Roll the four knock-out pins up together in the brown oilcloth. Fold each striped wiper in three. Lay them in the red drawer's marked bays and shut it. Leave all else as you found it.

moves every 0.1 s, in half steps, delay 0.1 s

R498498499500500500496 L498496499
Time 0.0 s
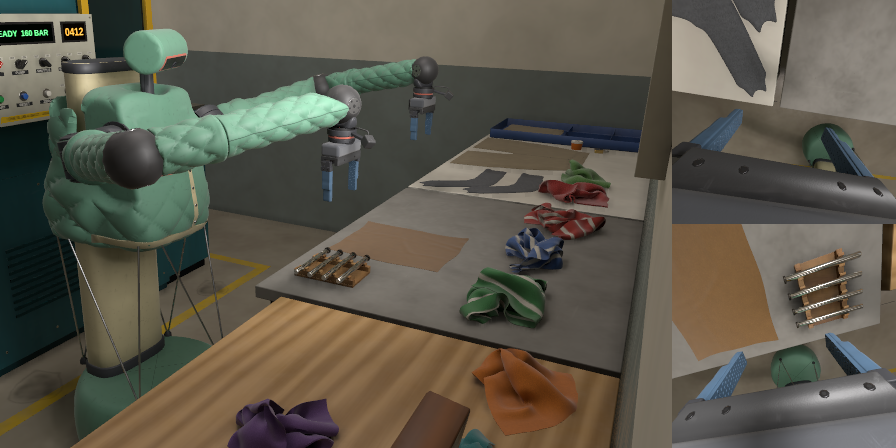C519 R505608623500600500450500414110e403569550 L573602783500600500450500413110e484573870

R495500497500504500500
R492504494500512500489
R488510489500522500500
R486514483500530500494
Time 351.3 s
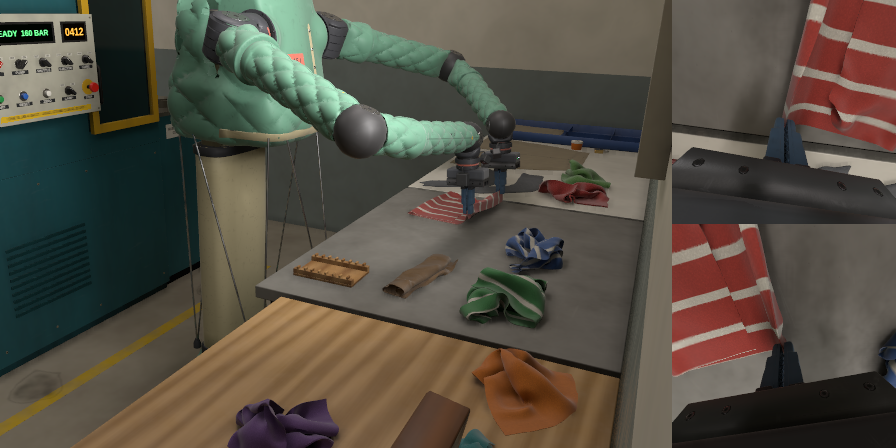C519 R598639689509599494582489444003e512563598 L634638741508600494418510556003e604548863

R475484514489500485500 L477484513491500486500
R470482518488500481500 L474480516488500483500
R468480518487500479500e507490502 L470482518485500479500
R468484518485500479500 L470484520485500479500
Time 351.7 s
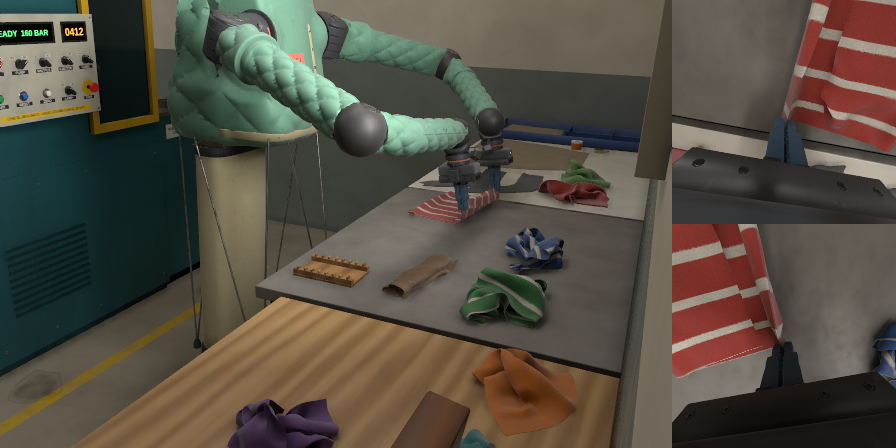C519 R594636692518598487580478445003e512562597 L630636744517598488419521555003e600547870

R469488520485500479500 L470490520487500479500
R469494520485500479500 L470492520487500479500
R468498518485500479500 L469498520485500478500
R466502519485500479500 L470500518485500478500
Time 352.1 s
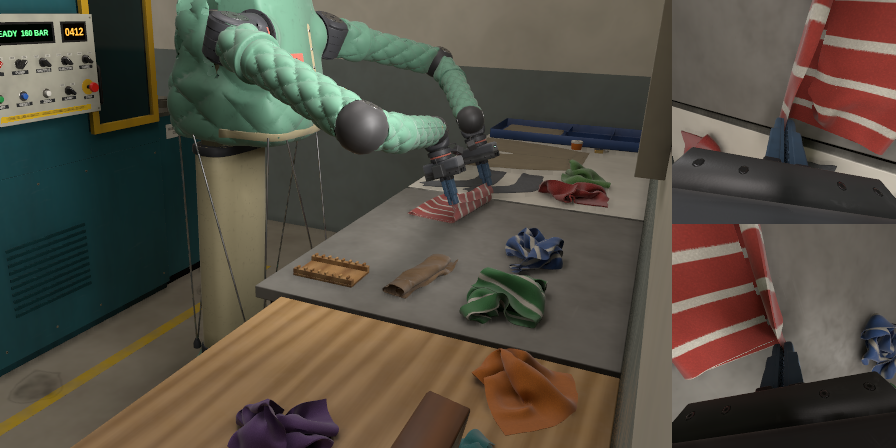C519 R588634696533592478576460448003e513561598 L624634748532592479424538552003e594546880

R466504519485500478500 L468504518485500478500
R468504518485500479500 L470504518487500479500
R470508518488500483500 L472506517488500483500
R474510516490500486500 L475508514491500486500
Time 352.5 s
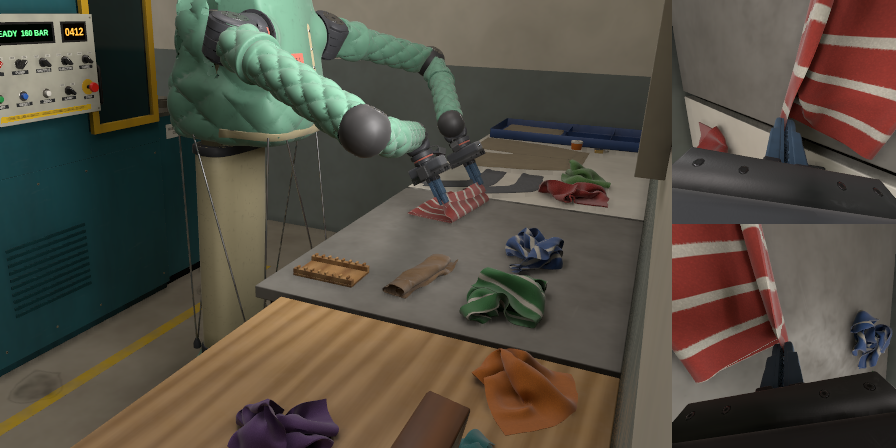C519 R582635700546583469569444453003e515564601 L618635752545584469431555547003e587547887

R477512513493500490500 L479512513492500488500
R478512511493500490500e512512519 L479514513493500490500e492504507
R478514511493500490500e512512517 L481514512493500490500
R479512513493500490500e513514521 L481514512495500489500
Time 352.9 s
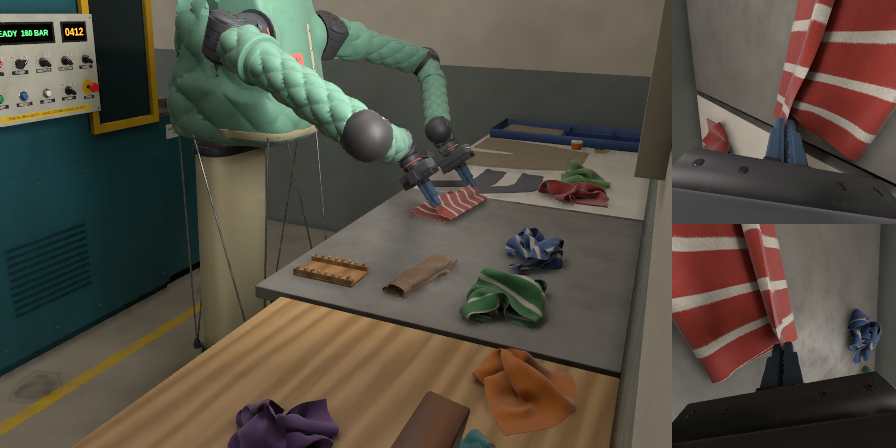C519 R577638704553577464564436457003e517567605 L614637755552577464436564544003e584548891

R479514513495502491500 L479514513495498491500
R478512511495500491500 L481512512495498491500
R481510508496500493500 L484508509496500493500
R487506506496500495500 L489504505496500495500
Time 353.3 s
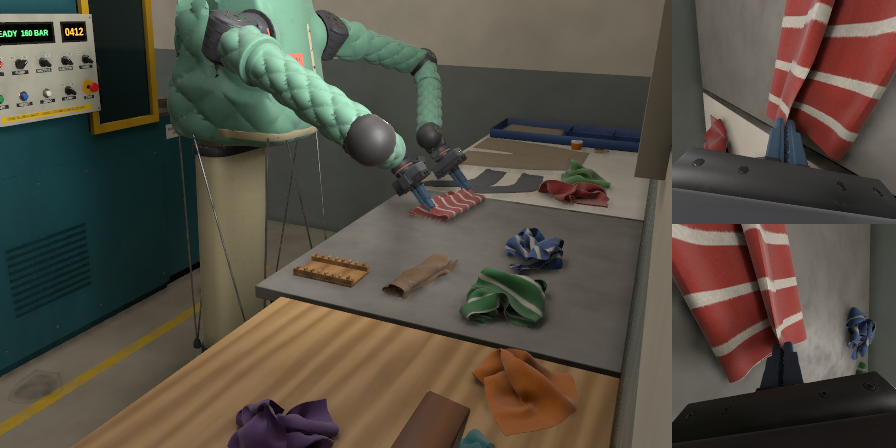C519 R573641706558572461559430460003e519570608 L610641757558572462440569541003e582549893

L492502502497500497500
hold
L498496499
hold
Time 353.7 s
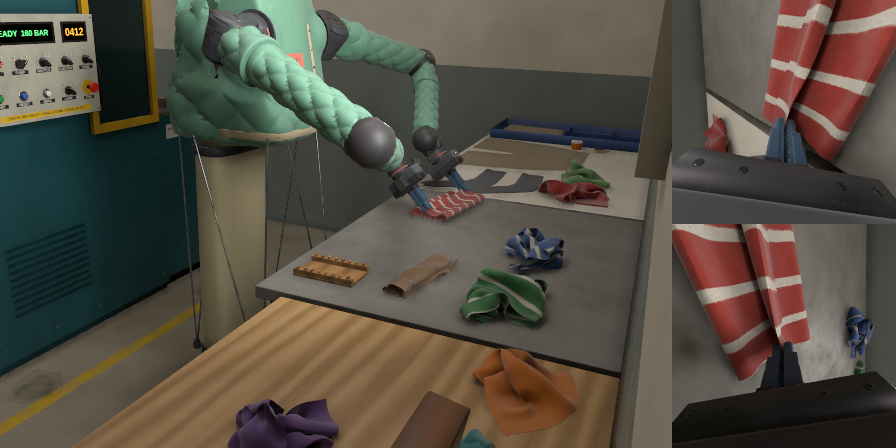C519 R572642707559570460558428461003e519572610 L609642758559570460442572539003e581550894

R498496499500500500506 L498496499500500500506
hold
hold
hold
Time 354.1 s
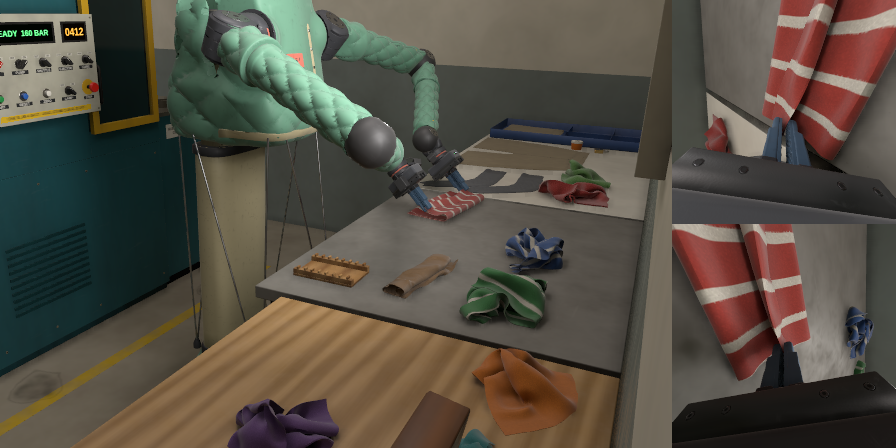C519 R572642707559570460558428461008e519572610 L609642758559570460442572539008e581550894

R498498499500500500506 L498498499500500500506
hold
hold
hold
R493492504 L493490504
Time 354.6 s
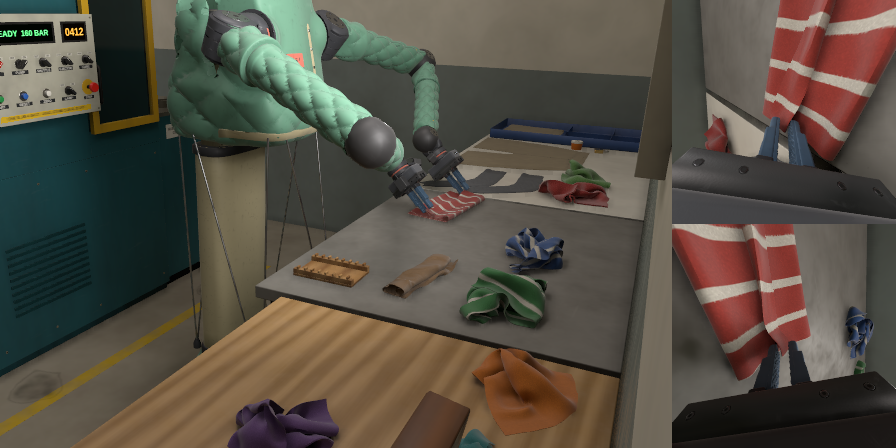C519 R572642707559570460558428461014e519572609 L609642758559570460442571539014e581550894

R487486506 L487484506
R482480510 L480478510502500499503
R479476513499500498503 L478476511
R479472513500500500500 L479472513
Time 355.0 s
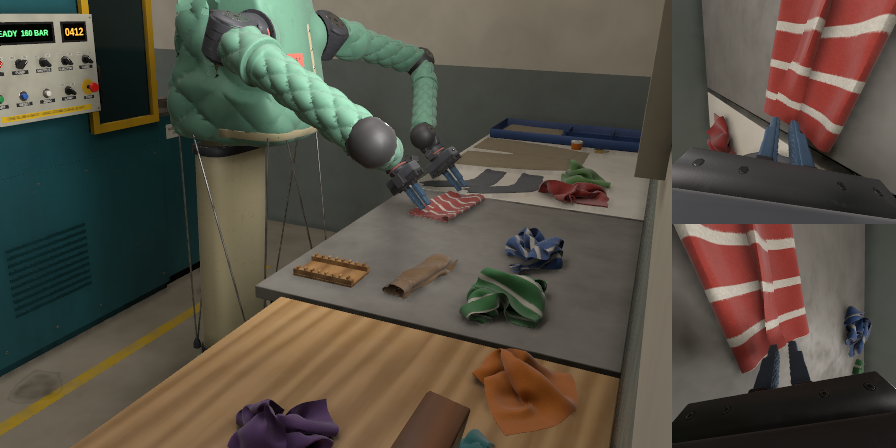C519 R570639708559570460558428461014e519572610 L606639760559570460442571540014e580548895

R480466510504500505506e507488502 L481468512503500503504
R484460509508500512500 L486460509508500512500
R489454505513500521503 L489452505513500521500
R490452503516500524500 L493450504516500524500
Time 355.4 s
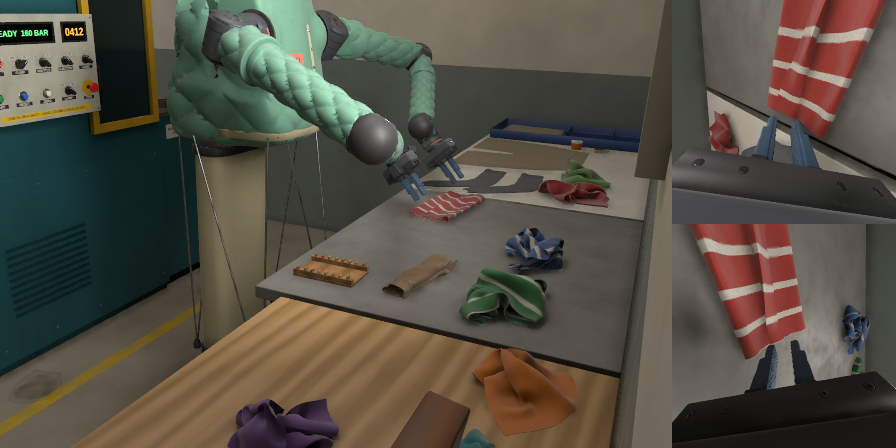C519 R566631711553576463563435457023e519569609 L603631762554576464437565543020e578543898

R492450500518500524500 L490450503518500524504
R490462503514500519500 L492462500514500519500
R494474502508500512500 L494474502509500514500
R496486501504500507500 L496486501
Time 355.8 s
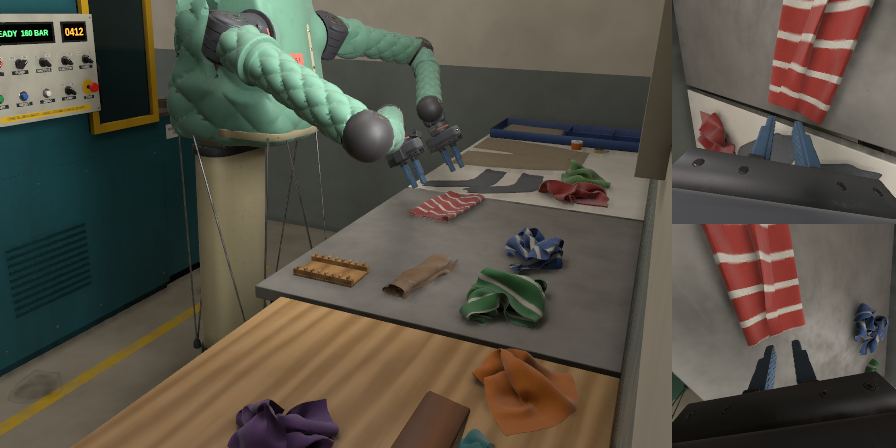C519 R565624711542586471571449452023e517567605 L602623763542586472429551549024e579539898

hold
hold
hold
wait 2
R498500499
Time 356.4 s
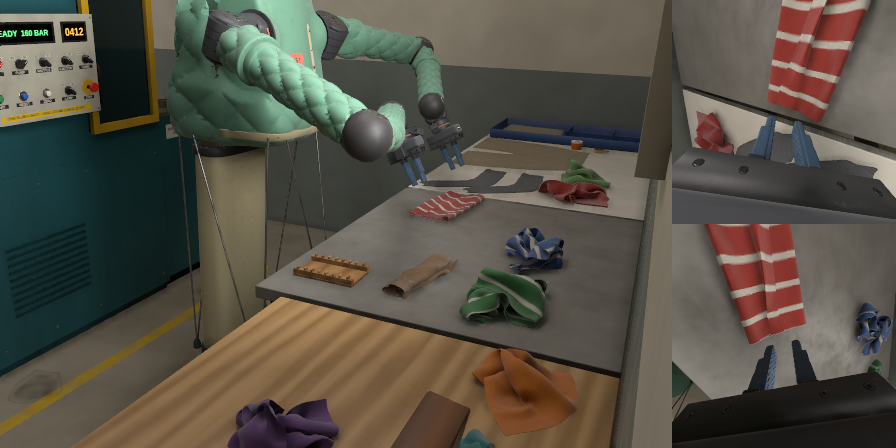C519 R565623711541587472572450451023e517567604 L602623763541587472428550549024e579539898

hold
hold
hold
R499504496504500505508 L501502498506500506507
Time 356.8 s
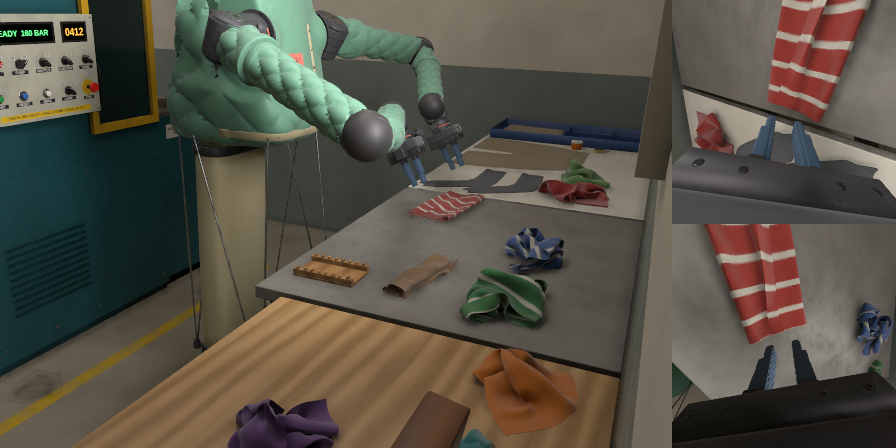C519 R565624711541587472572450451023e517567604 L602623763541587472428550549024e579539898

R501510496508500512521 L505510496510500514520
R502520493515500521500 L513516494515500521500
R503524491518500526513e476510484 L515520493518500526513
R505526488519502528500e476510484 L517518493519500528500
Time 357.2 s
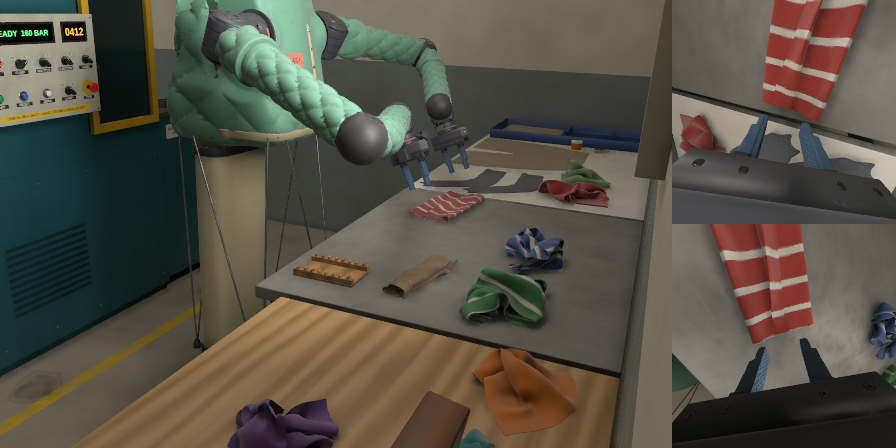C519 R566628710529594480577465447057e512569601 L605626762529594481423535553057e584541893

R503524491519500528513 L517518493519500528513
R502526493519500528500 L515520493519500528500e542512452
R500528494519500528508 L513520494519500528508e541512450
R501528496519500528500 L511522495519500528500
